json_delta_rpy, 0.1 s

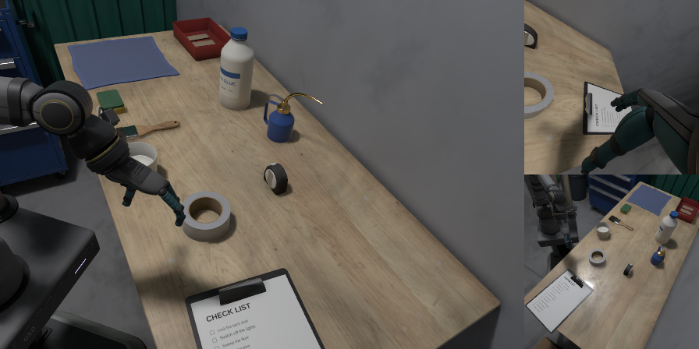R 367 138 211, 0 0 -100, 100 0 0, 81, tips 13 -10 103, 20 89 104, 5 90 105. Camera 608 -216 717, -12 70 -70, 96 27 11

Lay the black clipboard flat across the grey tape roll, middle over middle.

{"arm": {"position": {"x": 1.0, "y": 0.0, "z": -1.2}, "rotation": {"roll": 0.0, "pitch": 0.0, "yaw": -0.5}, "index": {"index_x": 0.0, "index_y": -2.0, "index_z": 1.0}}}
